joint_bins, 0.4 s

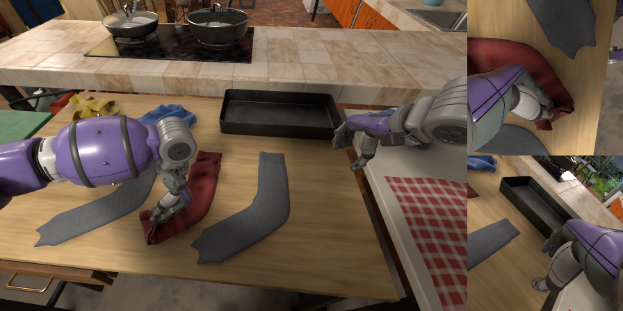R joints 120 76 -102 124 -121 55 -132, 479 -259 952, 0 0 -100, 98 19 0, 50, tips 15 15 124, 21 79 125, 4 80 125, -13 80 122. L joints 93 38 -89 103 72 -98 9, 380 183 833, -43 68 -59, -31 51 81, 0, tips 15 -38 126, 22 -51 126, 4 -51 125, -12 -47 121. Torso joints 426. Base. Head 0 49. Camera 166 0 1305, 66 0 -75, 0 -100 0

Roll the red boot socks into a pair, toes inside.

128 128 128 128 128 128 128 132 128 128 128 128 128 128 128 128 128 128 128 128 126 129 129 128 126 133 127 0 128 128 128 128 128 128 128 128 128 128 128 128 128 128 128 128 128 128
